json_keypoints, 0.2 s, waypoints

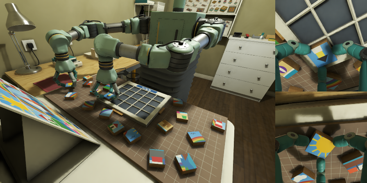R 588 -320 27, -1 1 -100, -86 51 2, 48, tips 0 -32 135, 28 15 133, -28 15 133. L 527 -63 34, 0 -2 -100, -6 100 -2, 45, tips 0 30 136, 28 -13 132, -27 -13 132. Base. Camera 845 359 377, -68 -52 -52, -63 78 4
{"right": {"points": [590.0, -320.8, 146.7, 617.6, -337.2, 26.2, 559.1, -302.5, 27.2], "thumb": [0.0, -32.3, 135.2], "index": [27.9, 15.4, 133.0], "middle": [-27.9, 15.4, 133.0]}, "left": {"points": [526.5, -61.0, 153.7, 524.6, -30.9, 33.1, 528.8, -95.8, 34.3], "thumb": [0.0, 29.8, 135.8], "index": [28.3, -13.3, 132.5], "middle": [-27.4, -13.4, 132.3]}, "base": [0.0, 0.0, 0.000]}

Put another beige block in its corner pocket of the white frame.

{"right": {"points": [589.9, -320.4, 147.2, 610.7, -332.9, 26.9, 566.3, -306.1, 27.6], "thumb": [0.0, -25.5, 134.4], "index": [15.8, 9.4, 126.9], "middle": [-15.9, 9.4, 126.9]}, "left": {"points": [526.8, -60.9, 153.4, 524.9, -30.1, 32.8, 529.2, -96.1, 34.1], "thumb": [0.0, 31.8, 135.7], "index": [29.3, -14.4, 133.5], "middle": [-28.4, -14.4, 132.4]}, "base": [-0.7, 0.3, 0.000]}
